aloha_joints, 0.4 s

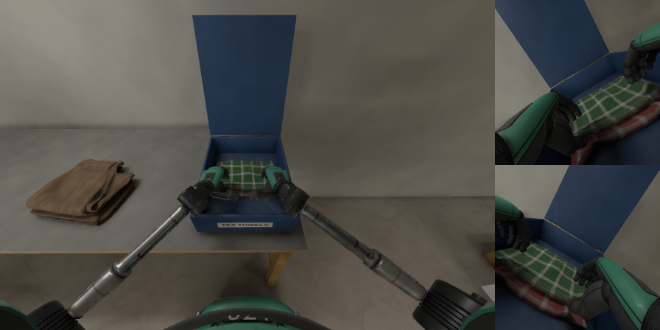R joints 18 32 -45 109 -11 -50 63, 513 -67 73, 38 19 -90, 92 2 39, 34, tips 15 23 125, 21 71 125, 4 71 125, -12 72 122, -28 74 109. L joints 11 28 -35 110 -8 -47 51, 514 89 69, 38 -19 -91, -92 3 -39, 34, tips 15 -22 124, 21 -71 125, 4 -71 125, -13 -72 122, -28 -74 110. Torso joints 319. Base. Head 0 42. Camera 107 0 577, 70 0 -71, 0 -100 0
[0.185, 0.488, -0.607, 1.917, -0.133, -0.818, 0.891, 0.36, 0.015, -0.022, 0.124, 0.021, -0.071, 0.125, 0.004, -0.071, 0.125, -0.013, -0.072, 0.122, -0.028, -0.074, 0.110, 0.319, 0.554, -0.789, 1.909, -0.184, -0.879, 1.096, 0.35, 0.015, 0.023, 0.125, 0.021, 0.071, 0.125, 0.004, 0.071, 0.125, -0.012, 0.072, 0.122, -0.028, 0.074, 0.109, 0.319, 0.000, 0.000, 0.000, 0.001, 0.733]

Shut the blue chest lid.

[0.200, 0.498, -0.601, 1.958, -0.103, -0.862, 0.874, 0.38, 0.015, -0.022, 0.124, 0.021, -0.072, 0.125, 0.004, -0.072, 0.125, -0.013, -0.073, 0.122, -0.027, -0.075, 0.110, 0.331, 0.566, -0.777, 1.962, -0.156, -0.923, 1.075, 0.37, 0.015, 0.022, 0.125, 0.021, 0.072, 0.125, 0.004, 0.072, 0.125, -0.012, 0.073, 0.122, -0.028, 0.074, 0.109, 0.319, 0.000, 0.000, 0.000, -0.001, 0.733]
